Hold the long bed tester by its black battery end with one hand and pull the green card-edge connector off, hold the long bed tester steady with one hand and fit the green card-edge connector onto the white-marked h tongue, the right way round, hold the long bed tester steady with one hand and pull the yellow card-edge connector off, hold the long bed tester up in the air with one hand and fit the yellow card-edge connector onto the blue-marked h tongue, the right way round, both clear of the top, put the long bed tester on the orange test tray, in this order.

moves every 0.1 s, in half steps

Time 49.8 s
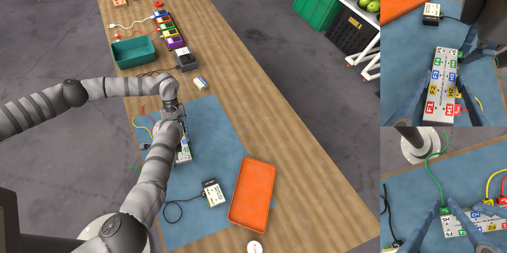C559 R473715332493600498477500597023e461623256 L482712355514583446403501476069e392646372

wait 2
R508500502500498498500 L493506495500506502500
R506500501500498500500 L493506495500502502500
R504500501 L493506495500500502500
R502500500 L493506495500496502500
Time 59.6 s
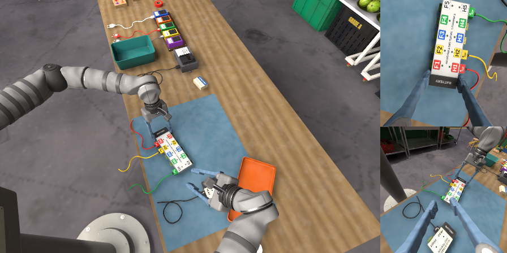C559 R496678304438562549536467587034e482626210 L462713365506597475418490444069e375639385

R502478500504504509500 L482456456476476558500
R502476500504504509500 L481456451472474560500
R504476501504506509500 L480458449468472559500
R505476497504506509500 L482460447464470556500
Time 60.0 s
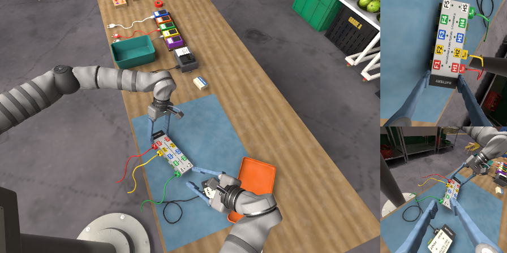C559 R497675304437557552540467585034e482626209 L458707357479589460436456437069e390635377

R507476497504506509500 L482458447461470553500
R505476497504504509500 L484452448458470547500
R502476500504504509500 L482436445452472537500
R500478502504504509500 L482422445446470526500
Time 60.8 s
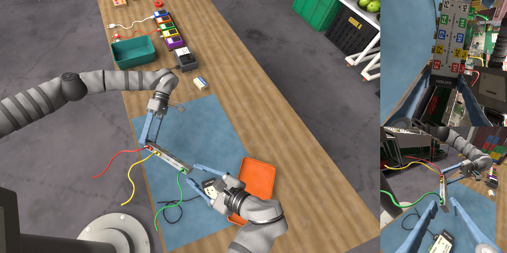C559 R497667305435548558548467581034e483626206 L453684340472541413480409464069e392639374

L491466484e473526513
L495484493487496502500
L498494498
hold
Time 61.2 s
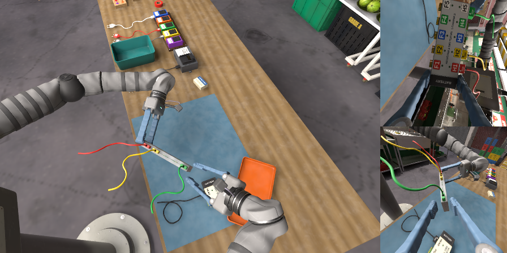C559 R497666305434547559549467581034e483627206 L451680338474532409484406472069e389643376

L500498500498500498500
hold
hold
L500500500
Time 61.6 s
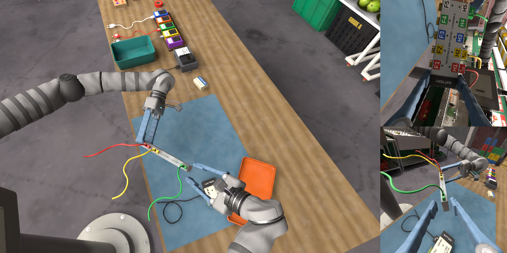C559 R497666305434547559549467581034e483627206 L451680338475532409483405472069e389643376

hold
hold
hold
hold
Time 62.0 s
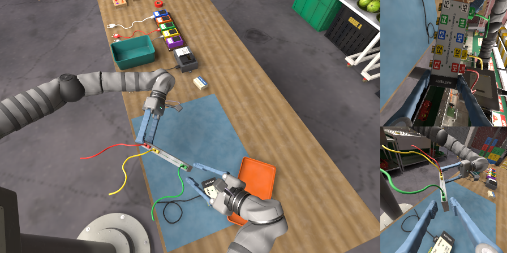C559 R497666305434547559549467581034e483627206 L451680337475532409483405472069e389643376

hold
hold
hold
hold
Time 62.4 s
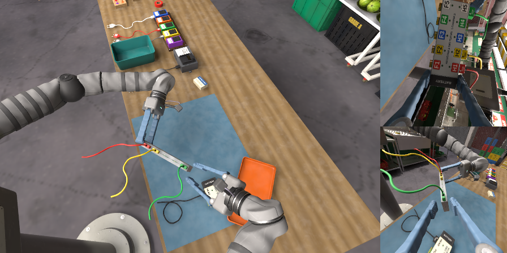C559 R497666305434547559549467581034e483627206 L451680337475532409483405472069e389643376

R486498509
R467498522
R442498537
R425500548
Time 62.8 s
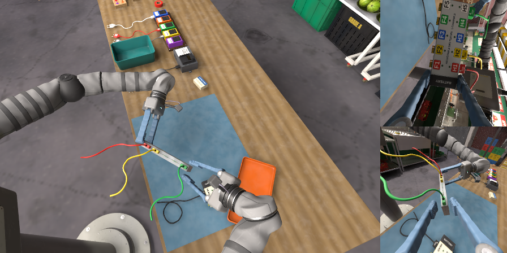C559 R494666307434547559549467581034e483627205 L451680337475532409483405472069e389643376

R414500554
R409502555
R409500555e500504502
R412500554500500500488
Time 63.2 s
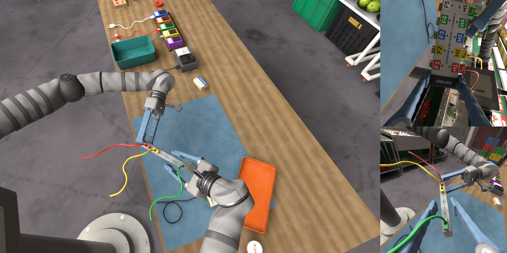C559 R477666317434547559549467581034e483629205 L451680337474532409483405472069e389643376

R421502547
R436506542
R453508531
R469508524
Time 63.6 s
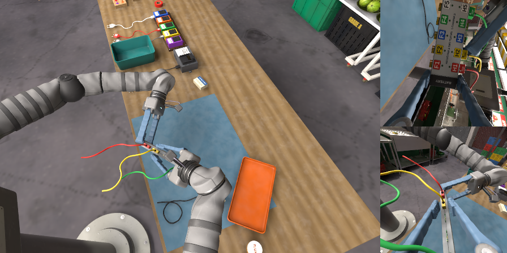C559 R466667324434548558548467581022e482629208 L451680337474532409483405472069e389643376

R481504513
R491502506
hold
R500500500502500498478
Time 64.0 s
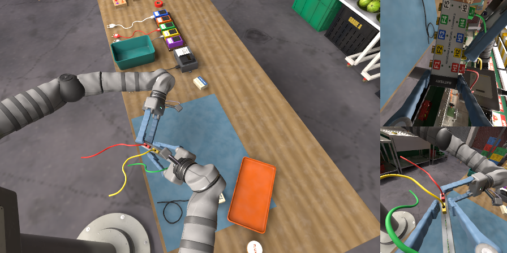C559 R463668326434547558549467581022e482630209 L451680337475532409483405472069e389643376

hold
R500500500500500500500
R500500500
hold
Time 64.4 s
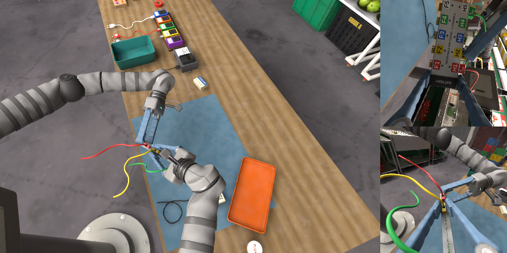C559 R463668326434547559549467581009e482630208 L451680338475532409483405472069e389643376

hold
hold
hold
hold
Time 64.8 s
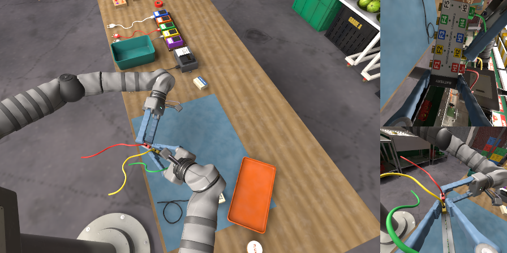C559 R463668326434547559549467581009e482630208 L451680338475531409483405472069e389643376

hold
hold
hold
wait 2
R500496498500502498500
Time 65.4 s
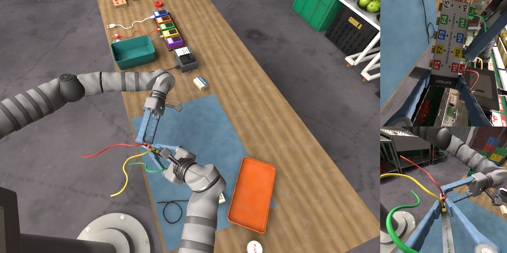C559 R463668326434547559549467581009e482630208 L452680337475531409483405472069e389643376

R498492498498502498500
R499488496499502496500
R499486496
R497484495498500498500
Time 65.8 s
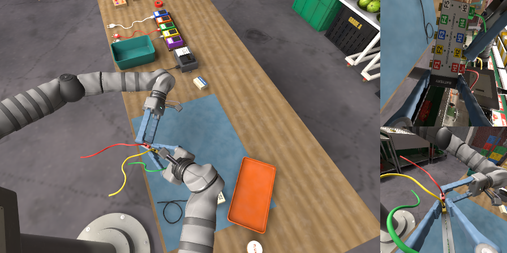C559 R463667326436549559549467581009e482629207 L451679337474531408482405473069e389643376

R497482493498500498500
R497478493
R497478493
hold
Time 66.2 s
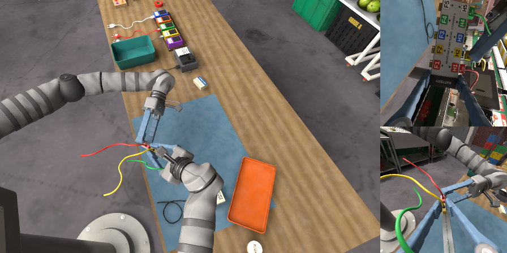C559 R462664325437550559548467581009e483627206 L451680337474531409483405472069e389643376

hold
hold
hold
hold
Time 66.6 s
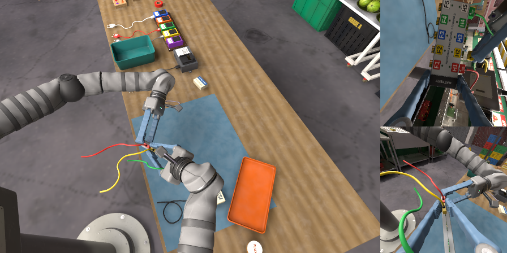C559 R462663325436550559548467581009e483626206 L451680338475532409483405472069e389643376

hold
hold
hold
hold
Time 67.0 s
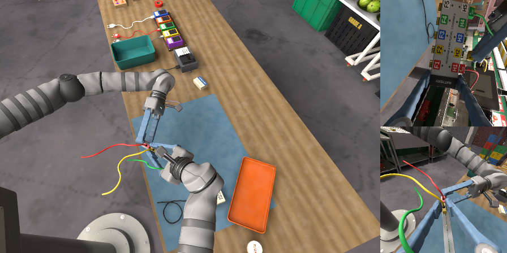C559 R462663325436550559548467581009e483626206 L451680337475532409483405472069e389643376

hold
R512500492
R525502485500500502500
R539504477501500504500
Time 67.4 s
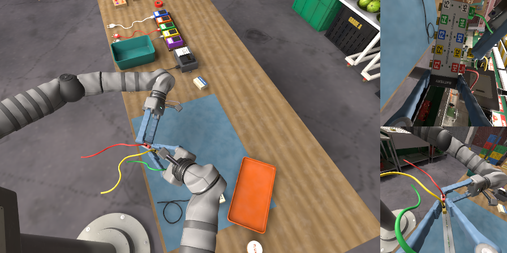C559 R464663324436550559548467581009e483627205 L451680338475532409483405472069e389643376

R546506475503498507500
R536508481
R525510489
hold
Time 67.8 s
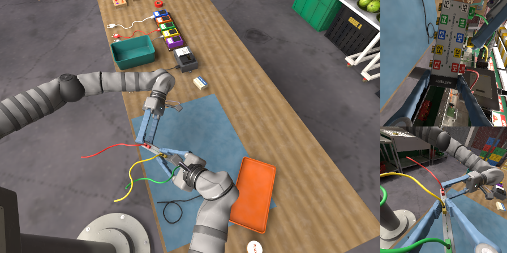C559 R470665321434547559549467581009e483628205 L451680337475532409483405472069e389643376

R504506501
hold
hold
hold
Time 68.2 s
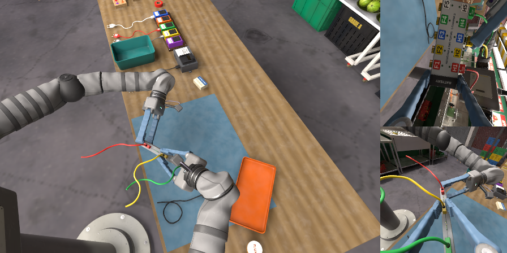C559 R471665321434547559549467581009e483629205 L451680338475532409483405472069e389643376

hold
hold
hold
hold
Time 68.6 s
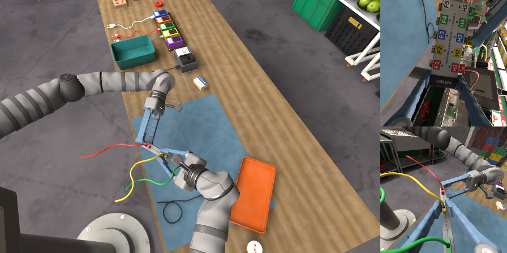C559 R471665321434548559549467581009e483629205 L451680337475532409483405472069e389643376

hold
hold
hold
R500502500
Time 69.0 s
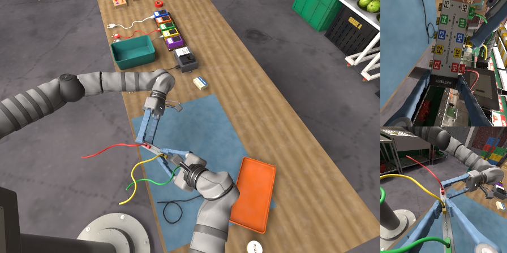C559 R471665321434547559549467581009e483629205 L451680337475532409483405472069e389643376

R500506502
R502512502
R503516505502498502500
R503520505503498505500
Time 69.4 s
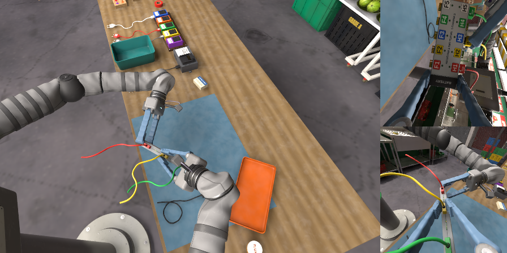C559 R471666321434547559549467581009e482630206 L451680338475532409484405472069e389643376

R505524507503498507500
R505528507504496509500
R507530507504496509500
R503526507505498507500
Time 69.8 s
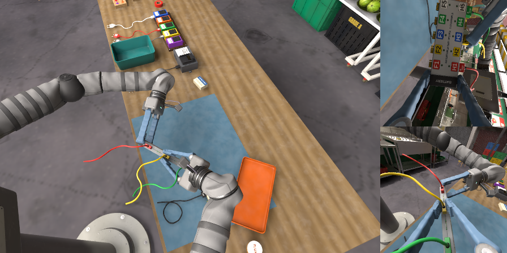C559 R472670322431542558548468581009e482633209 L451681338475533409486406470069e389643376

hold
hold
hold
hold
